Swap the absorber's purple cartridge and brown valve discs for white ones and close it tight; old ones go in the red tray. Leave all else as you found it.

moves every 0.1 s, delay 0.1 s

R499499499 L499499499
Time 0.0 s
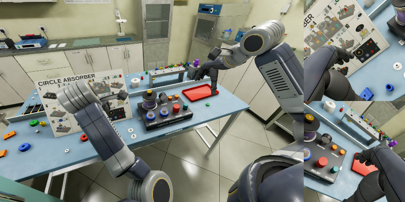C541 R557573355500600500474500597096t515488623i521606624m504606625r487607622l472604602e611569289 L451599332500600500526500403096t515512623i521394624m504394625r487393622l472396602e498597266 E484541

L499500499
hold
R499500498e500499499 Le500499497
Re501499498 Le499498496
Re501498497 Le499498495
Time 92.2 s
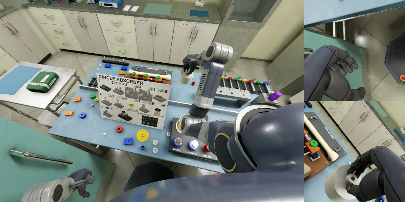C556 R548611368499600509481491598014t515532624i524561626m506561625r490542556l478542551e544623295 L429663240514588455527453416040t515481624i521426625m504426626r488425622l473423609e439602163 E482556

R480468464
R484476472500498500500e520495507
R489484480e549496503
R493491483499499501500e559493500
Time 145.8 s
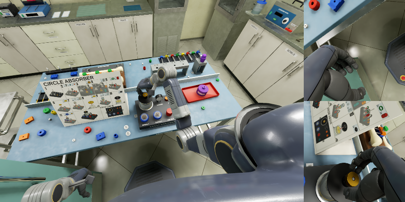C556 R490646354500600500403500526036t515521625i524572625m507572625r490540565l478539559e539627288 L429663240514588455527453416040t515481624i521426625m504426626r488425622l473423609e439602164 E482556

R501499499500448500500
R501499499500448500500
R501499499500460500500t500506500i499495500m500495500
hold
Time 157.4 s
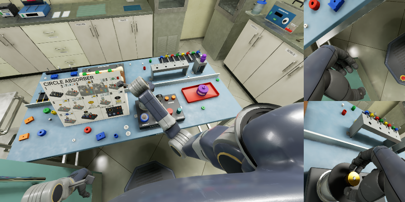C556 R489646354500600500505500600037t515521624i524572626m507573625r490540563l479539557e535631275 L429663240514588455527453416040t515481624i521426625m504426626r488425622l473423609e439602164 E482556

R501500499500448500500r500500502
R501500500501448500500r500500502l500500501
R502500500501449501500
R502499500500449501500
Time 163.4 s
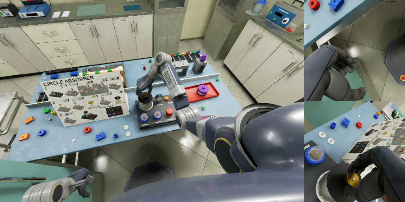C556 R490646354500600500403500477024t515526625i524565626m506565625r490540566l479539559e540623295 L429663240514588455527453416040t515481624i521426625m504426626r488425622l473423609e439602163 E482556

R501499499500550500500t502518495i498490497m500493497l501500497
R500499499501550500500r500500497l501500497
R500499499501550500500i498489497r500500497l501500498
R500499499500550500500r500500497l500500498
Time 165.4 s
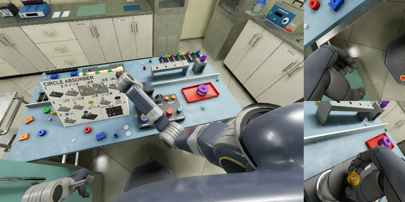C556 R490647354500600500559500581035t513522624i524572625m507572625r490541558l478540553e528628281 L429663240514588455527453416040t515481624i521426625m504426626r488425622l473423609e439602163 E482556

R502499499500448500500r500500504l500500503
R501500499500449500500i500499500m500499500r500500503l500500502
R501500499500449500500r500500502l500500502
R501499500501448501500r500500502
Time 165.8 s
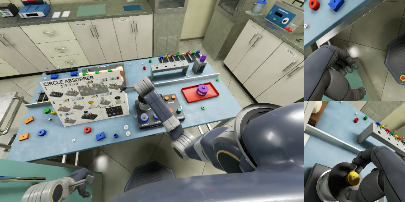C556 R489647354500600499485501599037t514521624i524573625m507573625r490540563l478539557e537632274 L429663240514588455527453416040t515481624i521426625m504426626r488425622l473423609e439602164 E482556

R501499500501448501500t501500500r500500502l501500502
R502500499500448500500r500500502
R502500500500448500500r500500502l501500501
R501499500500448500500l500500501
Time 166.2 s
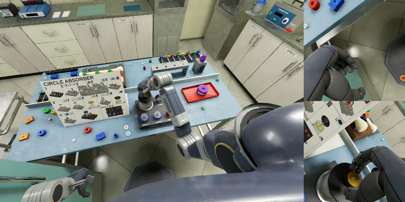C556 R490647354501600500420500560037t515521624i524572625m507573625r490540565l479539559e540630280 L429663240514588455527453416040t515481624i521426625m504426626r488425622l473423609e439602164 E482556

R501499500500448500500
R501499499500448500500
R501499499500449500500
R500499499500449500500
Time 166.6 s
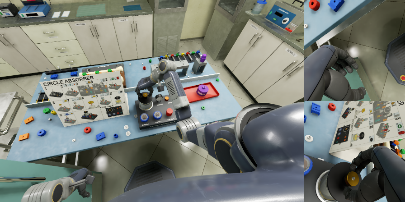C556 R490647354501600501401501486037t515521624i524572625m507573625r490540566l479539560e539622297 L429663240514588455527453416040t515481624i521426625m504426626r488425622l473423609e439602163 E482556

R501499499499461501500t500504500i500496500m500496500
R501499499499482501500
Rt500504500i500496500m500496500
Rt500503500i500496500m500496500
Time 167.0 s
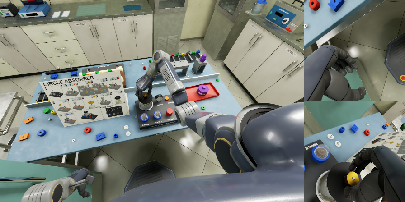C556 R490646354499600499417499444030t515524624i524569625m507569625r490540566l479539560e538615305 L429663239514588455527453416040t515481624i521426625m504426626r488425622l473423609e439602163 E482556

Rt500503500i500496500m500496500
Rt500500501i500496500m500496500
Rt500498500i500496500m500501500
Rt500504499i499499499m500499499
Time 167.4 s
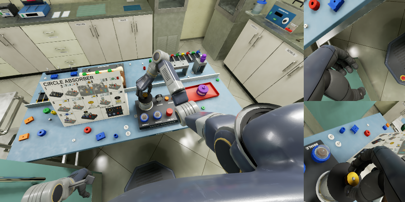C556 R490646354500600500417499445026t515525625i524565625m507566625r490540566l479539560e538616305 L429663240514588455527453416040t515481624i521426625m504426626r488425622l473423609e439602163 E482556

R501500499501504500500t501511497i499496498m499496498r500500497l500500498
R501500499501522500500t501510498i499497499l501500497
R501499499500542500500t501506499m500498500r500500497
R501499499500551500500r500500497l501501497
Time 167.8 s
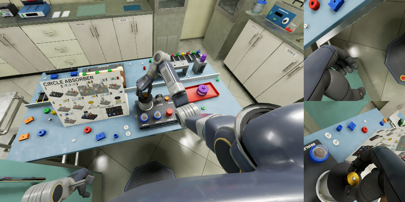C556 R490647354500600500406500465024t513527624i524565625m506565624r490540564l479539557e540621298 L429663240514588455527453416040t515481624i521426625m504426626r488425622l473423609e439602163 E482556

R500499499500553500500t504505499r500500497
R500499499500553500500m500496499r500500497l500500498
R500499499500553500500t502504499i499497499m500497499l500500498
R501500500500553500500r500501498l500501498
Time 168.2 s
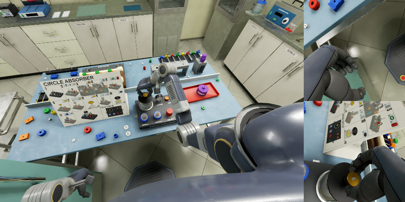C556 R490646354500600500409500542024t515527624i524565625m506566625r490540560l479540555e540630281 L429663240514588455527453416040t515481624i521426625m504426626r488425622l473423609e439602164 E482556

R501500500500552500500
R501500499500552500500t502504500i500498500r500502499
R501499499501549500500
R501499499501532500500
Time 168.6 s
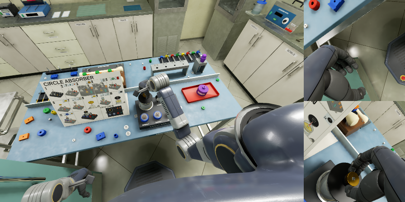C556 R490647354500600500465500594025t514526624i524565625m507566625r490542558l479541553e538632274 L429663240514588455527453416040t515481624i521426625m504426626r488425622l473423609e439602164 E482556

hold
Rt501503499r499500501l500500501
hold
R501499499500502500500t501505499i499497499m499496498
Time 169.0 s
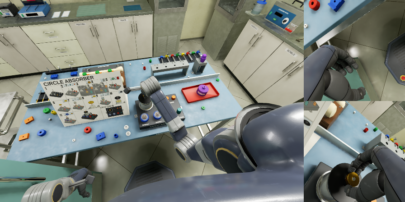C556 R490646354500600500483500599025t515526624i524565625m507567625r490542559l479541553e538632274 L429663240514588455527453416040t515481624i521426625m504426626r488425622l473423609e439602164 E482556

R501500499500513500500t501509498i499495499m499494498r500500499l500500499
R501500499500524500500t501510498m500493498r500501498
R501499499500530500500t501511498i499494499l500501498
R501499499500529500500i499494498r500501498
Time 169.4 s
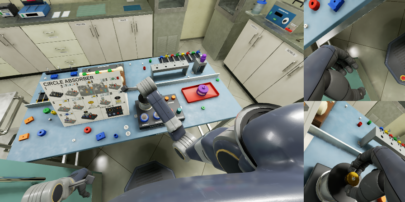C556 R490647354500600500507500600023t514527624i524564625m506566625r490542558l478541553e534631276 L429663240514588455527453416040t515481624i521426625m504426626r488425622l473423609e439602164 E482556

R501499499500518500500t505512497i499493498m499492497
Rt507514497i498493498m499491497
Rt508516496i498493498m499490496r500500499
Rt509516496l500500499
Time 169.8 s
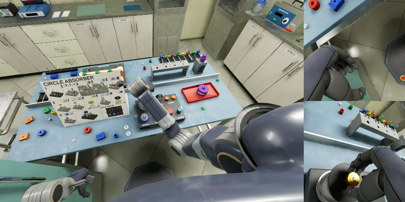C556 R490646354500600500528500596023t511527624i524564625m506566625r490543556l478542552e532630278 L429663240514588455527453416040t515481624i521426625m504426626r488425622l473423609e439602163 E482556

Rt507512497i498494498m500492497
R501500499500499500500t502504499i499498499m500497499l501500500
R501500499500497500500t500499500i500501500m500501500r500500501l500500501
R501499499500495500500t500498500i500502500m500503500
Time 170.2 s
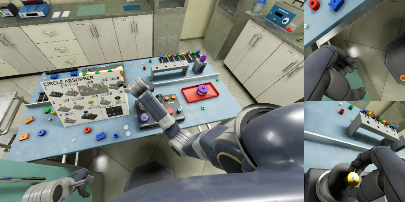C556 R490646354500600500527500596024t511527624i524565625m507566625r490543556l478542551e532630277 L429663240514588455527453416040t515481624i521426625m504426626r488425622l473423609e439602163 E482556

R501498499500494500500t500497500i500503500m500504500
R501493499t500496500i500503500m500504500
R501486499t501496500i500505500r500499502l501499502
R500482496500501500500t503489500i500512500m500510500r500498503l501499503
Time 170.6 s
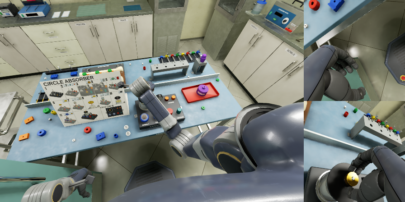C556 R490645354500600500521500598032t511523624i524569625m507571625r490543557l477542552e532630278 L429663240514588455527453416040t515481624i521426625m504426626r488425622l473423609e439602164 E482556

R500480491500503500500t503488500i500514500m500512500r500499502l501498505
R500477480500507500500t503491500r500497504
R499477470500511500500l500500503
R499484464500513500500r500498503l500500502
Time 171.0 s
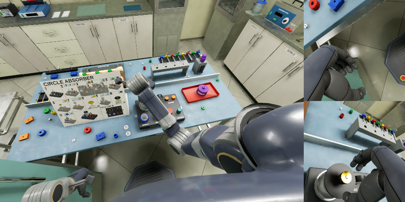C556 R490635348500600500528500596056t514512624i524583625m507583625r490540562l478540557e529629279 L429663240514588455527453416040t515481624i521426625m504426626r488425622l473423609e439602163 E482556

R499494463500513500500i499500500r500500502
R499508467500514500500
R499521472499514500500r500501501l501500501
R500534479499514500500r500501501
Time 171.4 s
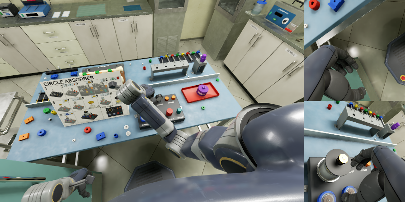C556 R488635334500600501547499588058t515511624i523583625m507583625r490539564l478540558e530630274 L429663240514588455527453416040t515481624i521426625m504426626r488425622l473423609e439602164 E482556

R500541485500514500500r500501501
R501540491500514500500r500501501l500499501
R501534495500513500500
R501525497500510500500r500500501
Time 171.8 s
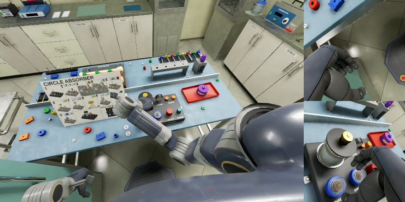C556 R488652328500600501564500577058t515511624i523583625m507583625r490540565l479539560e532632270 L429663240514588455527453416040t515481624i521426625m504426626r488425622l473423609e439602164 E482556

R501516499500507500500
R501507500
R501502499
hold
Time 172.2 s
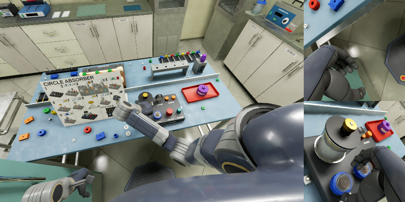C556 R488658328500600501571499571058t515511624i523583625m507583625r490540566l478539560e532632269 L429663240514588455527453416040t515481624i521426625m504426626r488425622l473423609e439602164 E482556

hold
R501507500499501500500
R501515499
R501519499
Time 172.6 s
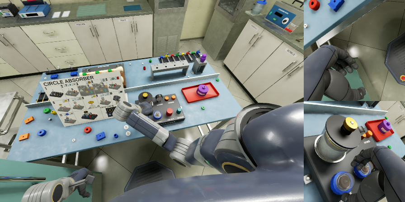C556 R488661328500600500571500570058t515511624i523583625m507583625r490540566l478539560e532632269 L429663240514588455527453416040t515481624i521426625m504426626r488425622l473423609e439602164 E482556

R501519499
R501515500
R501509499t500505500i500496500m500496500
R501504499t500506500i500495500m500495500
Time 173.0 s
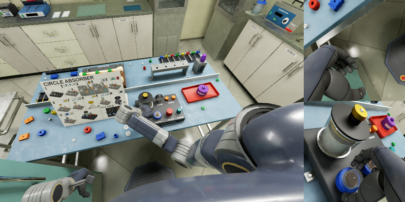C556 R488668328501600500571500570057t515511624i523583625m507583625r490540566l478539560e534632268 L429663240514588455527453416040t515481624i521426625m504426626r488425622l473423609e439602164 E482556

Ri500495500m500495500
Rt500500501i501500500m500499500
Rt500505500i500498500m500498499r500500499l500500499
Rt501511499i500496500m500496499r500500497l501500497
Rt501514498i499494499m500494499
R501500500500497501500t501516498i499493499m500492499r500500497l501501497
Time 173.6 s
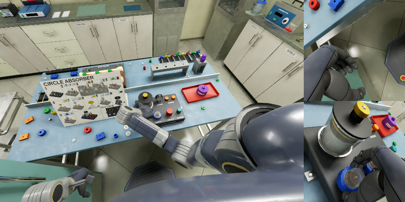C556 R488669328500600500571500570050t515515624i524579626m507579625r490540564l479539558e534633268 L429663240514588455527453416040t515481624i521426625m504426626r488425622l473423609e439602164 E482556

R501500500500479501500t502523495i499489498m499489497r500500497l501500497
R501500500500460500500t502524495m499489497r500500497l501500498
R501500500501452500500t502525494i499487498m500487497r500500497l500500498
R501500499501451501500r500500497l500500498
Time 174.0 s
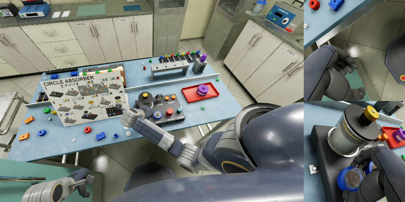C556 R488669328500600499538501592048t515516624i523578625m506578625r490540560l479539555e544634259 L429663240514588455527453416040t515481624i521426625m504426626r488425622l473423609e439602164 E482556

R500500500500451501500l500500498
R500500500500452500500
R500500500501454500500t501525495r499501499l500501499
R500500500501456500500
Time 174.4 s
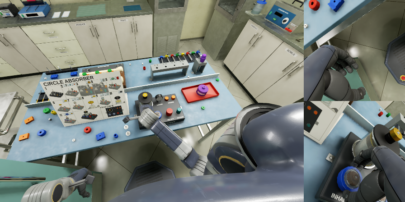C556 R488669328500600499468501595048t515516624i523578625m506578625r491539558l479539553e552634249 L429663240514588455527453416040t515481624i521426625m504426626r488425622l473423609e439602164 E482556

R500500499500457500500
R500500500500457500500r500501499l500501499
R500500500500456500500
R500500499500453500500
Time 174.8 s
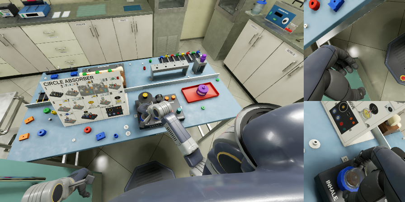C556 R488669328500600500417500556048t515515624i523578625m506578625r490541557l478541552e548634252 L429663240514588455527453416040t515481624i521426625m504426626r488425622l473423609e439602164 E482556

R500500499500450500500r500502499l500501499
R500500499500449500500
R500500499500449500500
R500500499500450500500
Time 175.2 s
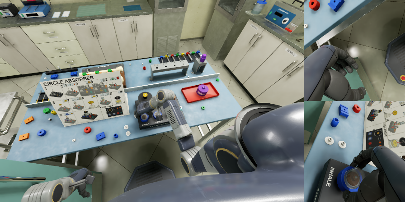C556 R488669328500600500401500486048t515515624i523578625m506578625r490542556l478542551e539633269 L429663240514588455527453416040t515481624i521426625m504426626r488425622l473423609e439602164 E482556

R500499499500456500500t501517497i499492499m500492498
R500499499500474500500t500504500i500498500m500498500
R500500499500490500500t500499500i500501500m500501500
R501500499500497500500t499498500i500503500m500503500
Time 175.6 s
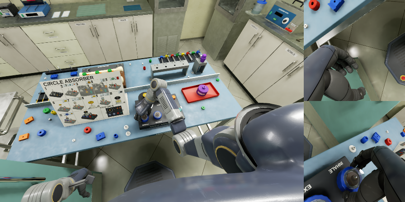C556 R488668328500600500421500439050t515514624i524578625m506578625r490543556l478542551e535630279 L429663240514588455527453416040t515481624i521426625m504426626r488425622l473423609e439602163 E482556

R501500499500505500500t499498500i500504500m500504500
R500500499500525500500t500496500i500504500m500505500r500499501l500500501
R500500499500544500500t500497500i500502500m500502500r500499504l501498504
R501499499500552500500t500499500m500501500l500499503
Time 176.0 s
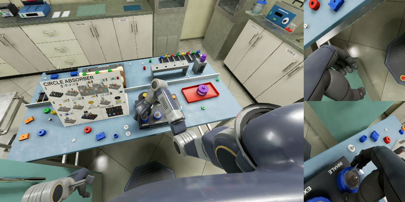C556 R488669328500600500409500459058t515510624i524583625m506583625r490542557l478542551e538632271 L429663240514588455527453416040t515481624i521426625m504426626r488425622l473423609e439602163 E482556

R502499499500553500500r500499507l501498505
R502500499501553500500l500500503
R500500500501552500500r500499505l500500503
R500499500501548500500l500500502
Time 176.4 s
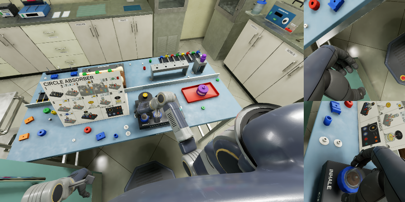C556 R488669328501600500407501537058t515510624i524583625m506583625r490541564l478540557e547634253 L429663240514588455527453416040t515481624i521426625m504426626r488425622l473423609e439602164 E482556

R500499499500544501500
R500500499500542501500
R500500500500542500500l501500501
R500500500500544500500
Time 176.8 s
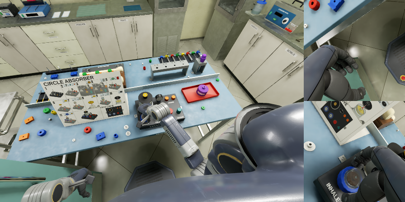C556 R488669328500600499449500586058t515510624i524583625m506583625r490540566l478540558e552634249 L429663240514588455527453416040t515481624i521426625m504426626r488425622l473423609e439602164 E482556

R500500500500546500500
R500499500500548500500l500499501
R501499502500551499500
R502500502500553499500
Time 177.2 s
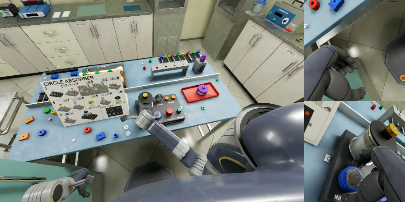C556 R488668328499600500516500599058t515510624i524583625m506583625r490540566l479539560e545634259 L429663240514588455527453416040t515481624i521426625m504426626r488425622l473423609e439602164 E482556

R501500501500554500500
R501499500500550500500t500504500i500496500m500496500
R501499499499530499500t500505500i500495500m500495500
Rt500505500i500495500m500495500
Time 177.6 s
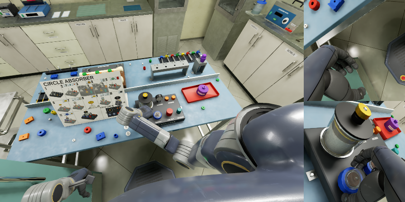C556 R488668328500600501578500563054t515512624i524581625m506581625r490540566l479539560e532632270 L429663240514588455527453416040t515481624i521426625m504426626r488425622l473423609e439602164 E482556

R502500499499500500500t500504500i500495500m500499500
R502500499500494501500i500498500m500498500
R501500499500477501500t501513498i499495499m500494498r500500498l500501498
R501500499500459500500t501523496i499490499m500489498r500500497l501500497
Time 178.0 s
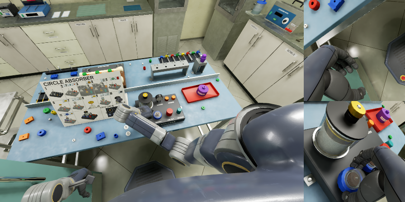C556 R488669328500600500575500566050t515514625i524578625m506579625r490540566l479539560e535633268 L429663240514588455527453416040t515481624i521426625m504426626r488425622l473423609e439602164 E482556

R501500498500450500500t501525495i499489498m500489497r500500497l501500497
R501499499500448500500t501525495i499487498m500487497r500500497l501501497
R502500499500449500500r500500497l501500497
R502500499500450501500r500500497l500500498
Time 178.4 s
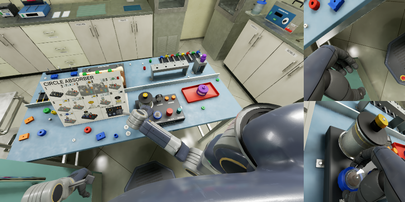C556 R488669328500600499510501599048t516516624i524578625m507578625r490540562l479540556e549634254 L429663240514588455527453416040t515481624i521426625m504426626r488425622l473423609e439602164 E482556

R501500500500453501500r500500497l500500498
R501499500501457500500
R501499500501458500500r500501498l500501498
R501500500500457501500
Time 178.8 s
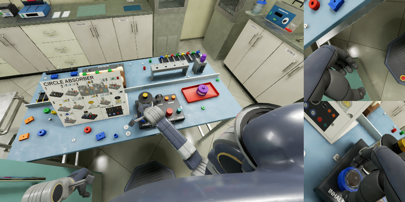C556 R488668328501600500445500584047t516515624i524577625m507578625r491540559l479540553e551634248 L429663240514588455527453416040t515481624i521426625m504426626r488425622l473423609e439602164 E482556

R501500500499456501500
R501500501499453500500r499501499l500501499
R501500501500450500500
R501500501500448501500
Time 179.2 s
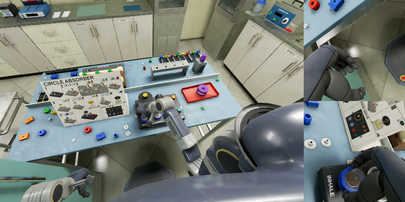C556 R488668328501600500405501530047t516515624i524577625m507578625r490541557l478541552e544634258 L429663240514588455527453416040t515481624i521426625m504426626r488425622l473423609e439602164 E482556

R500499501499448501500t499525494r500501499l500501499e476495544
R500499501499448500500
R500499501499451500500t499519497i499491499m499491498
R500499501499468500500t500507500i500497500m500497500l500499500
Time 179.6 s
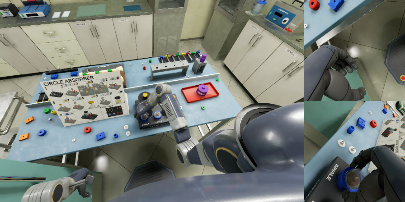C556 R488668328500600501411500455048t516515624i524577625m507578625r490542556l478542551e536631276 L429663240514588455527453416040t515481624i521426625m504426626r488425622l473423609e439602164 E482556

R500499500500487500500t500499500i500501500m500501500r500499501l500499501
R500499500500496500500t500498500i500502500m500502500
R500499500499501500500t499498500i500503500m500503500
R500500500499521500500t499497500i500504500m500504500
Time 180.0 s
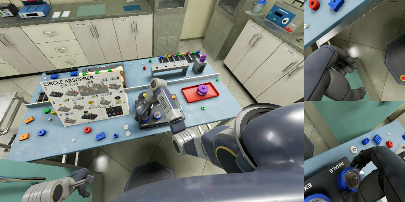C556 R488668328500600500422500438052t517512625i524580625m507580625r490541557l478541552e535630279 L429663240514588455527453416040t515481624i521426625m504426626r488425622l473423609e439602164 E482556

R501500499500542500500m500503500
R501499498500551500500r500500501l501500501
R501499498500553500500t499499500r500499504l501499504
R501500499500553500500t499500500
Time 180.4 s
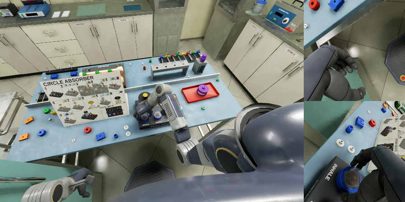C556 R488668328500600500400500494058t516510625i524583625m507583625r490541558l478541552e542634262 L429663240514588455527453416040t515481624i521426625m504426626r488425622l473423609e439602163 E482556

R501500499500552500500r500500506l500500503
R500500499500549500500r500500504l500500503
R500499500501545500500r500501503l500500502
R500499500501543500500r500500502
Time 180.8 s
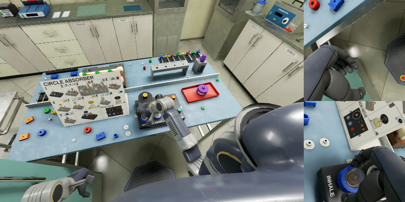C556 R488668328500600499423501564058t515510625i524583625m507583625r490540564l478540557e550634249 L429663240514588455527453416040t515481624i521426625m504426626r488425622l473423609e439602164 E482556

R500500499500542500500l500500501
R500500499500543500500
R500500500500545500500
R500500501500548500500l501499501
